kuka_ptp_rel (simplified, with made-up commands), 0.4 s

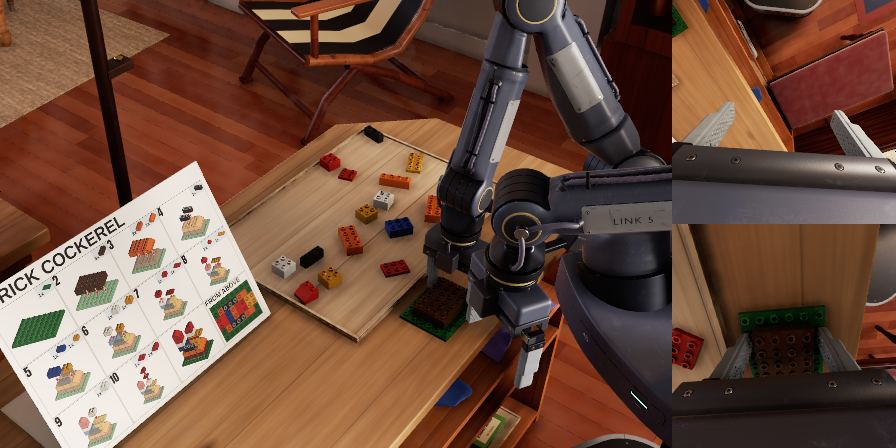R joints 14 26 -5 133 -50 22 -3, 306 -287 23, 0 0 -100, -50 86 0, 74. L joints -35 29 -6 87 -15 75 35, 444 41 269, 0 0 -100, 0 100 0, 110. Torso joints 512. Base. Camera 929 653 1084, -30 -71 -64, -92 38 1

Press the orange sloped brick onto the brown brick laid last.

R: PTP_REL {A1 4.17, A2 -5.71, A3 4.34, A4 -0.34, A5 5.99, A6 5.31, A7 -8.48}
L: PTP_REL {A1 -0.03, A2 -0.02, A3 0.00, A4 0.05, A5 -0.01, A6 -0.02, A7 0.04}
